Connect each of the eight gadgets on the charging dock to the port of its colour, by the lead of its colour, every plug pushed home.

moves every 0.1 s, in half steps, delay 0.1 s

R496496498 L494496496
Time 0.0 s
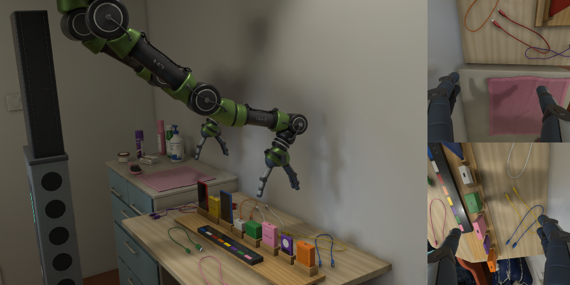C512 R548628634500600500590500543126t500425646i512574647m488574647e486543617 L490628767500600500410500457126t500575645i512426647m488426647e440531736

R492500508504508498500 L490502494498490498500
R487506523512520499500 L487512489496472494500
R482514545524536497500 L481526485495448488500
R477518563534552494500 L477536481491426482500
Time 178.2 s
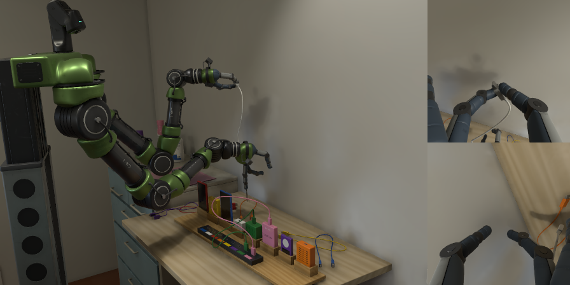C512 R543630695560576526422563497066t500479646i512604628m488521647e442619615 L518542722587527541549458424047t500508645i512397628m488492645e437616702

R461546499509448561500
R449556487509440553500
R441570474510438543500
R437580466508444533500
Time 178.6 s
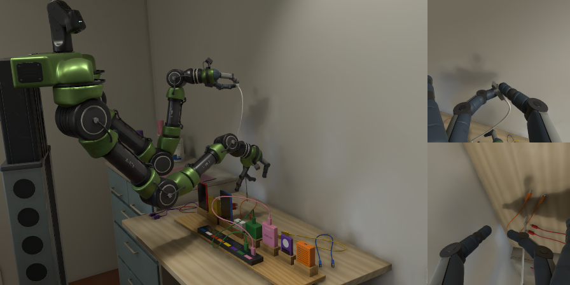C512 R535639695520589541409533473066t500479646i512604628m488521647e447619609 L518542722587527541549458423047t500508645i512397628m488492645e437616702

R441582466506454523500
R453570478505468515500
R468552489504480510500
R481528497
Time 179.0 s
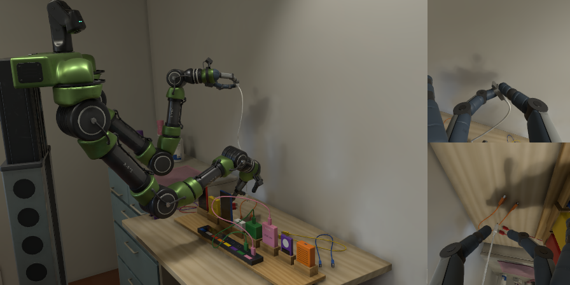C512 R526652691497589546416522451066t500479646i512604628m488521647e446623603 L518542722587527541549458423047t500508645i512397628m488492645e437616702

R491512497
hold
hold
hold
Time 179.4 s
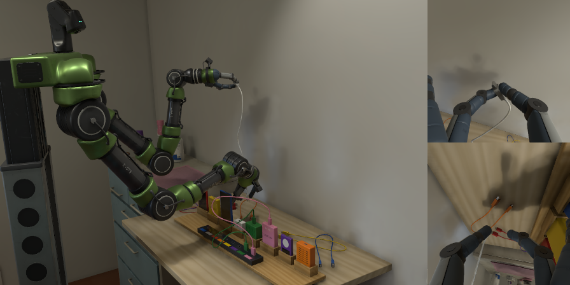C512 R524655691494588547417521449066t500479646i512604628m488521647e445624603 L518542722587527541549458423047t500508645i512397628m488492645e437616702

hold
hold
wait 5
R503492520492506503500
R508486545485514509500
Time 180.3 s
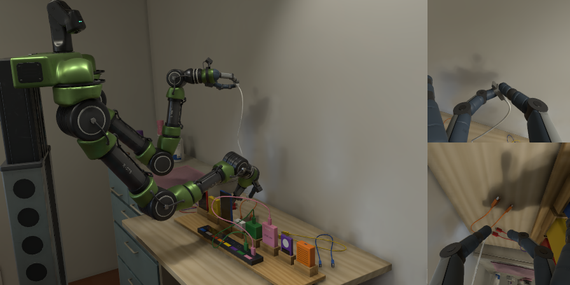C512 R524655691494589546416521450066t500479646i512604628m488521647e446623603 L518542722587527541549458423047t500508645i512397628m488492645e437616702

R506476572478532516500
R496472584475550521500
R483474576479568520500
R473482557485582517500
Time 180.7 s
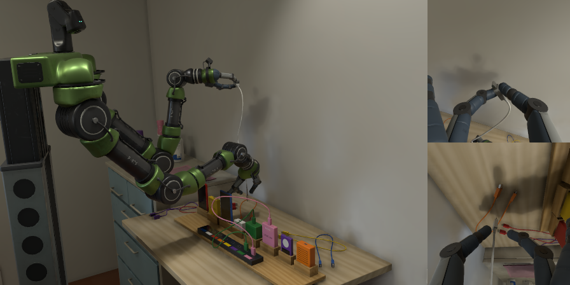C512 R525652704494593536405505471066t500479646i512604628m488521647e451612618 L518542722587527541549458424047t500508645i512397628m488492645e437616702

R465494534496592511500
R461504519503596504500
R455510510511598496500
R448512505514596489500
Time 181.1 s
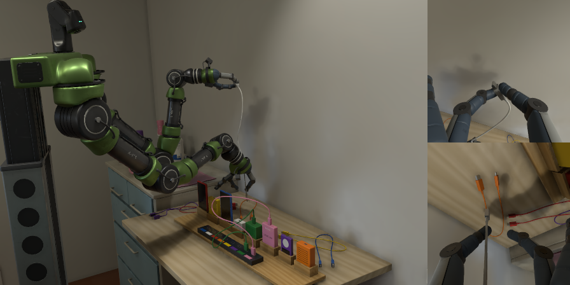C512 R519652709509593535403500525066t500479646i512604628m488521647e445610625 L518542722587527541549458423047t500508645i512397628m488492645e437616702

R442512506517588483500
R441510508517578481500
R453506512515556481500
R470506513510536486500
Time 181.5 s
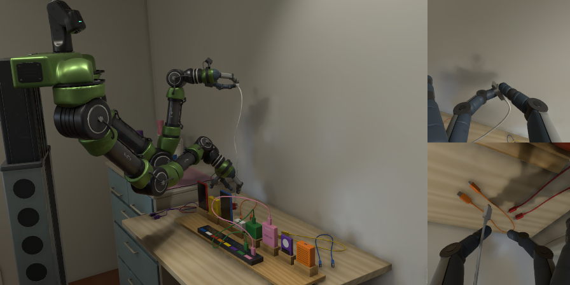C512 R510654711535587534426504567066t500479646i512604628m488521647e435613628 L518542722587527541549458424047t500508645i512397628m488492645e437616702

R486504511505518493500
R495500505502508498500
hold
hold
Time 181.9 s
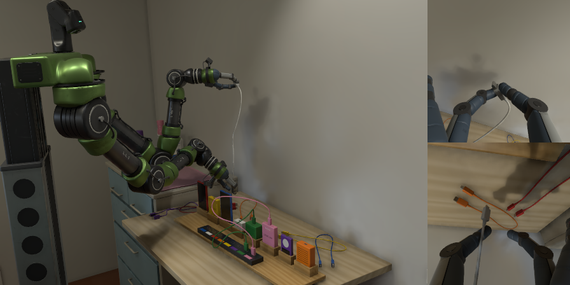C512 R509654712540586532432505573066t500479646i512604628m488521647e434612630 L518542722587527541549458424047t500508645i512397628m488492645e437616702

hold
hold
hold
hold
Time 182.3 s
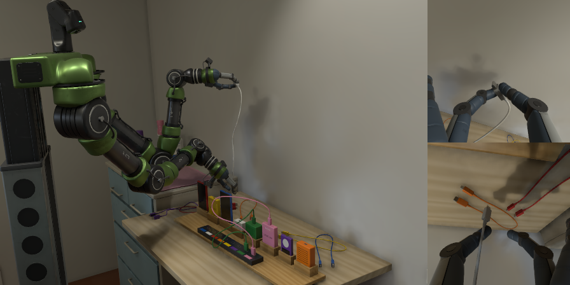C512 R508654712540586532431505573066t500479646i512604628m488521647e434612630 L518542722587527541549458423047t500508645i512397628m488492645e437616702

hold
hold
hold
hold
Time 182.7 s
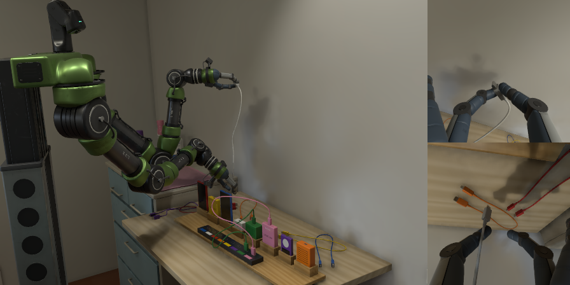C512 R509654712540586532431505573066t500479646i512604628m488521647e434611630 L518542722587527541549458424047t500508645i512397628m488492645e437616702

hold
hold
hold
hold
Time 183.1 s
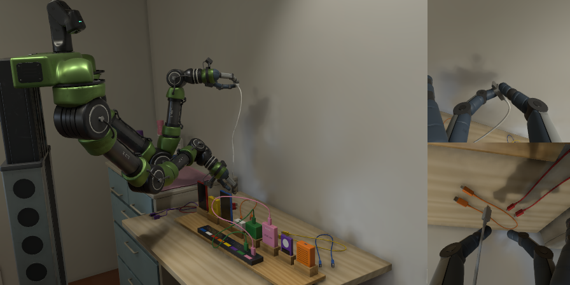C512 R509654712540586532431505573066t500479646i512604628m488521647e434612630 L518542722587527541549458424047t500508645i512397628m488492645e437616702

hold
hold
hold
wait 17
R490500492508502511500 L512500486495502497500
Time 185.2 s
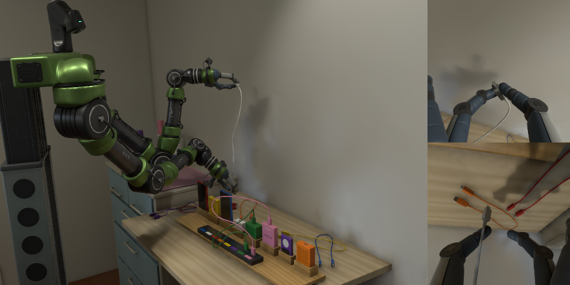C512 R509654712540586532431505573066t500479646i512604628m488521647e434612630 L518542722587527541549458424047t500508645i512397628m488492645e437616702

R483502483517502527500 L526504475490504492500
R483502473533502547500 L545512456481506485500
R490494465547502561500 L553516442476506480500
R504468455552500556500 L545514443480504479500
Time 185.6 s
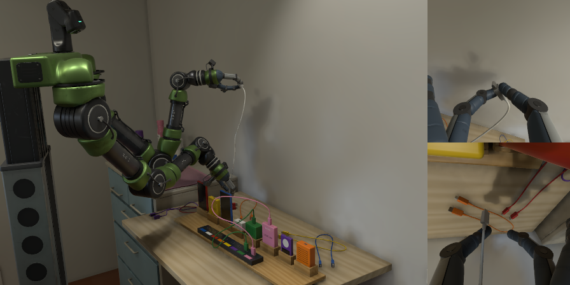C512 R506655709521586546435478572066t500479646i512604628m488521647e437616624 L525544716590524536543448427047t500508645i512397628m488492645e436619698

R517442444548498540500 L528510452487500484500
R521426433535496514500 L513504467499498494500
R516424426521492492500 L508504476505498505500
R501434425510488476500 L524508474503504518500
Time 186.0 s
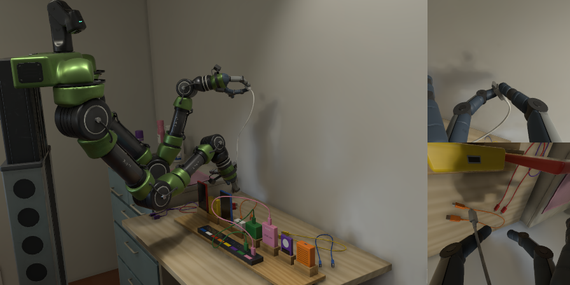C512 R508644700508576565438453563066t500479646i512604628m488521647e440622612 L529545710591521535541443429047t500508645i512397628m488492645e434621693

R487446427502484467500 L546514463497514527500
R483460438500482467500 L563516453487520529500
R487470451501484473500 L564514450480522524500
R497476462503490481500 L549508457476520516500
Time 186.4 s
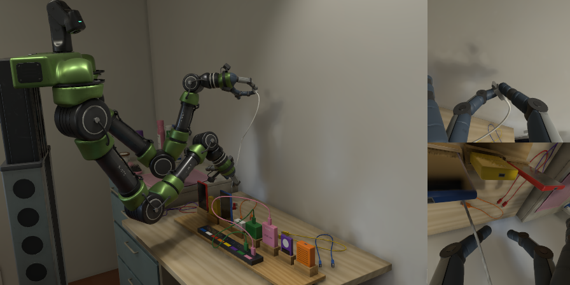C512 R507636689515573567425465556066t500479646i512604628m488521647e434629604 L538548703590536525542445428047t500508645i512397628m488492645e442614692

R503480471504494489500 L533502468479516510500
R505486481505496493500 L515498479487510504500
hold
hold
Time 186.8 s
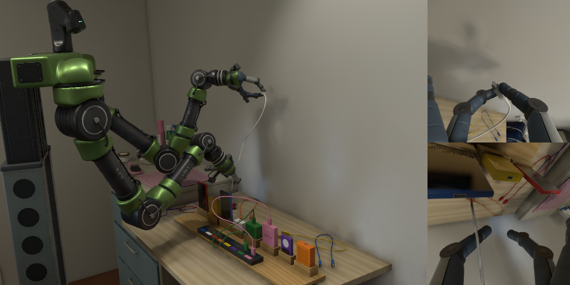C512 R508634685517570569421468552066t500479646i512604628m488521647e432631600 L543549699589542515540440431047t500508645i512397628m488492645e445611693

hold
hold
L500498498
L500500498
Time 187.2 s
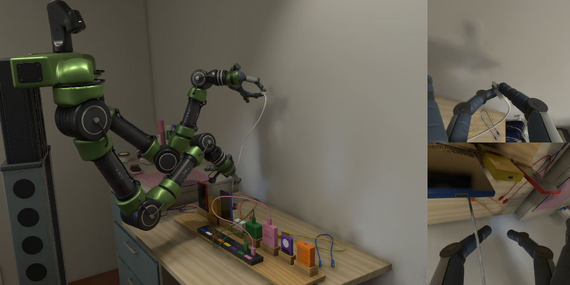C512 R508634685517570569421467552066t500479646i512604628m488521647e432631600 L543549699589542515540440431047t500508645i512397628m488492645e445611693

L497512496
L495528495502502498500
L492548489510504496500
L487562484517506495500
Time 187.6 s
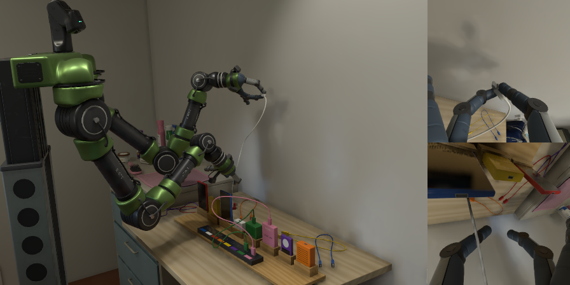C512 R508634685517570569421467552066t500479646i512604628m488521647e432631600 L543553698590541515539441429047t500508645i512397628m488492645e442614692

L484572478525506494500
L482574479529508493500
L484576480533508494500
L485574482534510496500
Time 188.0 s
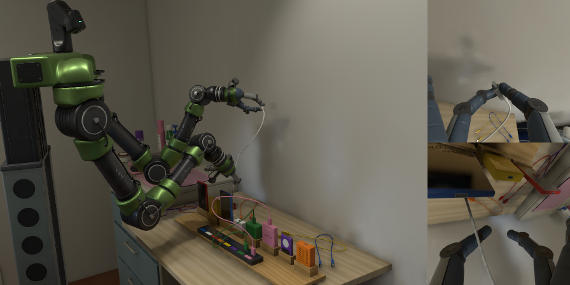C512 R508634685517570569421467552066t500479646i512604628m488521647e432631600 L541564695592536517534450420047t500508645i512397628m488492645e435621689

L485570482532510496500
L485562484528510497500
L487548486520508499500
L490534490514506500500
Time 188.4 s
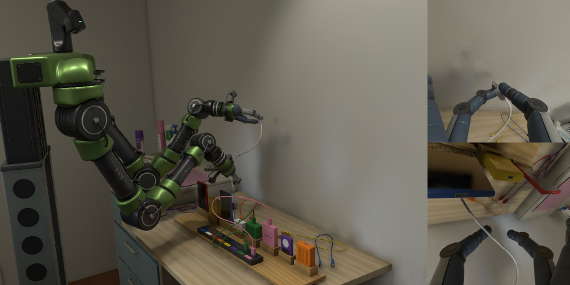C512 R508634685517570569421467552066t500479646i512604628m488521647e432631600 L538577693594531518528466410047t500508645i512397628m488492645e423629686

L495518493
L497508496504502499500
L498502498502500500500
L498500498
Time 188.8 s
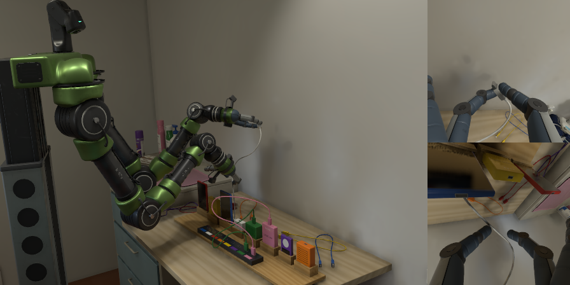C512 R508634685517570569421467552066t500479646i512604628m488521647e432631600 L538579692594530517527469409047t500508645i512397628m488492645e421630686

hold
hold
hold
hold
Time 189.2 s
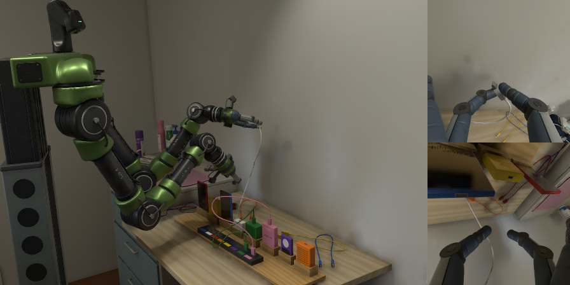C512 R508634685517570569421467552066t500479646i512604628m488521647e432631600 L538579692594530518527469409047t500508645i512397628m488492645e421630686

hold
hold
hold
hold
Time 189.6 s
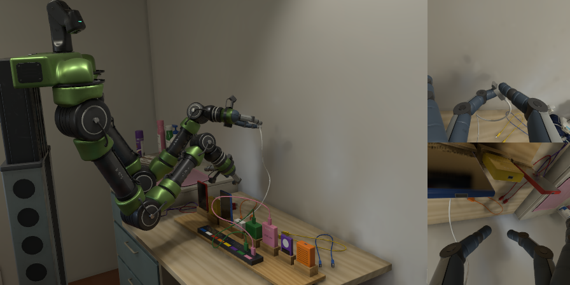C512 R508634685517570569421467552066t500479646i512604628m488521647e432631600 L538579692594530518527469409047t500508645i512397628m488492645e421630686

hold
hold
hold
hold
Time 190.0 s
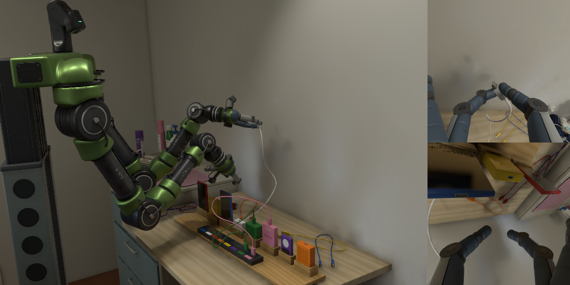C512 R508634685517570569421467552066t500479646i512604628m488521647e432631600 L538579692594530518527469409047t500508645i512397628m488492645e421630686

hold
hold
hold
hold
